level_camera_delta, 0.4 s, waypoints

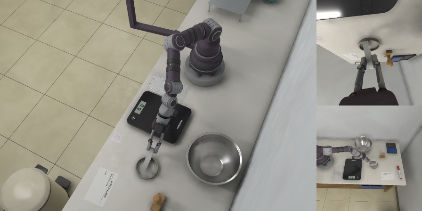R -57 980 388, -32 76 -56, 93 13 -35, 15. Camera 1066, -3 87 49, 100 4 0

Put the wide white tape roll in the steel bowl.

R523452499502482513486
